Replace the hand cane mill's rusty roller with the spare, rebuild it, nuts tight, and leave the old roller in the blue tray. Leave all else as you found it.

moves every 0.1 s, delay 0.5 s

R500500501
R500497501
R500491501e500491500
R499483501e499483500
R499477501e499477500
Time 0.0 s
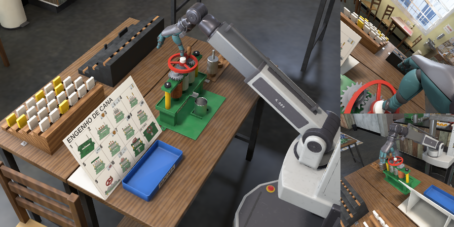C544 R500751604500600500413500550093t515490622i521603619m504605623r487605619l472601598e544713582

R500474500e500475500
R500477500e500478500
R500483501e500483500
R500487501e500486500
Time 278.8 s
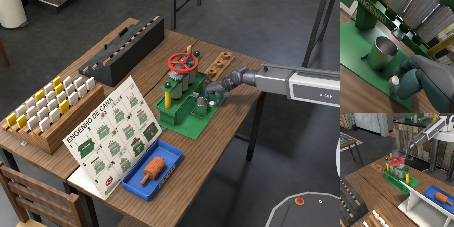C544 R550822597500600500414500552019t515530622i524564623m506564623r492530574l483531566e594764571

R500486500r500499496
R500486500r500500496l500501498
R500491501i498492498r500500496
R500496501t502514495l500501499
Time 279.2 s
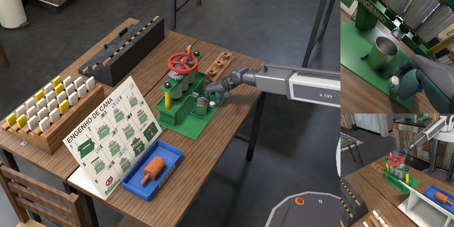C544 R549822597500600500414500552019t515529622i524563623m506562622r492529570l483530561e593764571

Rt502515495m500493497r500500497
hold
Ri499491498
hold
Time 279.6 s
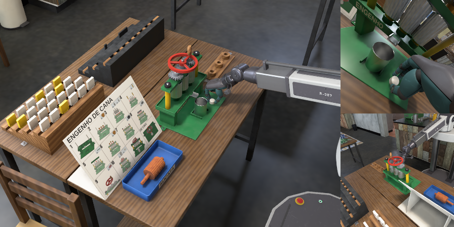C544 R549817597500600500414500552019t515529622i524563623m506563622r492529566l483530558e594759570

Rt501516495
hold
hold
R498489500
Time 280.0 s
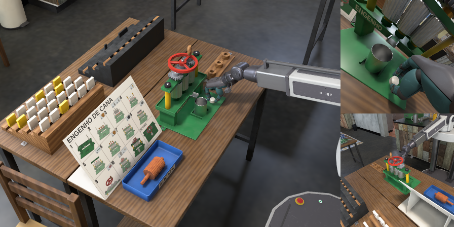C544 R550816597500600500414500552019t515529622i523564623m506562622r492529564l483531557e594759570

R496476500
R494463500
R493453501
R493448501
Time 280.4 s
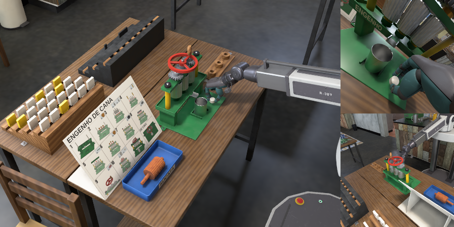C544 R550816597500600500414500552019t515530622i524564623m506563622r492529564l483531557e594759570

R492448501
R492447501
R492447500
R492447500
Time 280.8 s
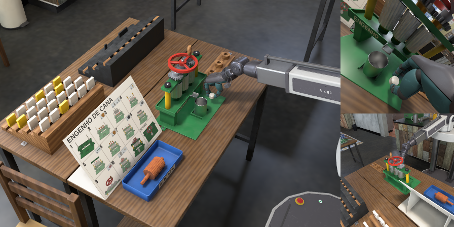C544 R547801597500600500414500552019t515530622i524564623m506563622r492529564l483531557e592746570

R491448501
R488449501
R485450500
R481453500499500500500
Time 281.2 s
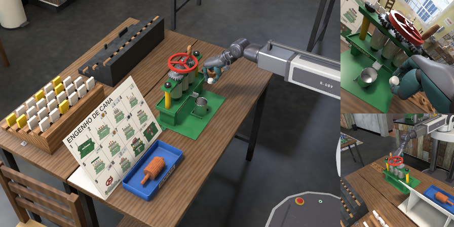C544 R544780597500600500414500552019t515530622i524564623m506563622r492529564l483531557e589726570

R477458501
R479469501
R483479501
R483492501
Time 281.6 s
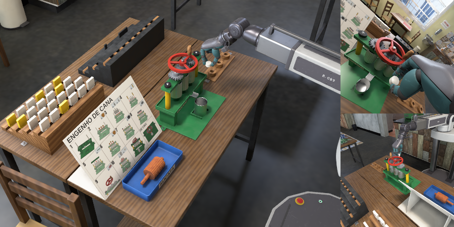C544 R539754596500600500414500552019t515530622i524564623m506563622r492529564l483531557e585707570

R481501501
R482506500
R484509500499500501500
R482516500
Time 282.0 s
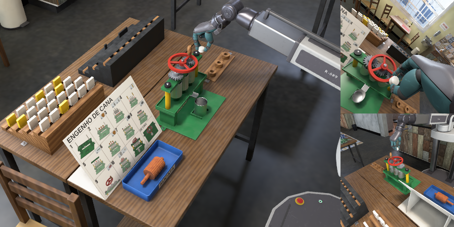C544 R531740596500600499415500552019t515530622i524564623m506563622r492529564l483531557e576695572

R479522501
R479521501
R484517500
R491509500
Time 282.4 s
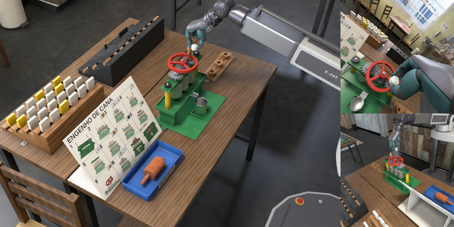C544 R523741596500600499414500552019t515530622i524564623m506563622r492529564l483531557e569696572

hold
hold
hold
hold
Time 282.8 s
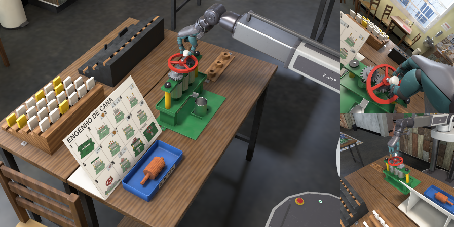C544 R514750596499600498414500552019t515530622i524564623m506563622r492529564l483531557e561703573

R500505501499500500500
R500510501
R500512501
R500511501
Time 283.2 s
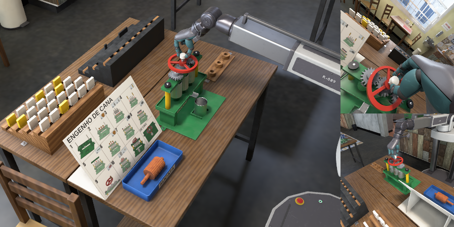C544 R513751596499600498414500552019t515530622i524564623m506563622r492529564l483531557e561704573

R500507501
hold
hold
Rt502512496i499492498m500495498
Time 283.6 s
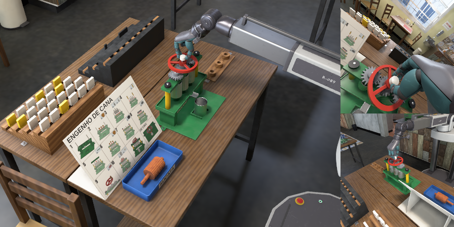C544 R513754596499600498414501552019t515530622i524564623m506563622r492529564l483531557e561707573

R500499501t501504499i500497499m500498499r500500499
Rt500499500i500501500m500501500r500500501
Rr499500500
Ri500501500m500501500r500500499
R500499501t500499500i500501500m500501500r500500499
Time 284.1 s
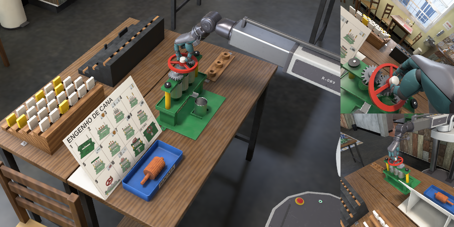C544 R513756596499600498414500552019t515530622i524563623m506563622r492529564l483531557e561708573

R500493501t500497500i500503500m500503500
R500486501t500493500i500507500m500507500r500500503l500500503
R498485501t500493500i500509500m500509500r499501506l500500505
R496489503l500501510
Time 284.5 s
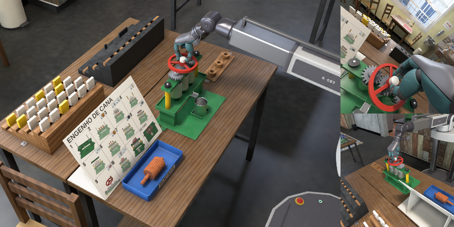C544 R513756596499600498414500552022t515528622i524565623m506564623r492528565l483531557e561708573

R491494506501500499500m501504500l500501506
R487499508502500499500r500501503
R488503507r500501503l500500502
R492506505r500501503l500501503
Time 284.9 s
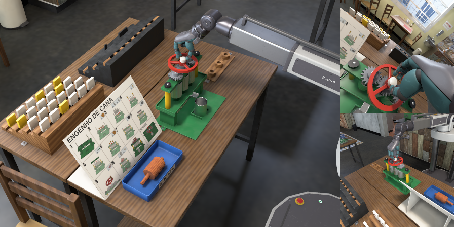C544 R513751596499600498415500552034t515522622i524572623m506571623r492529568l483531559e560704573

R497509503r500501503
R499511502r500501503l500501502
R500512501l500501502
R500515501t500501500l500500504
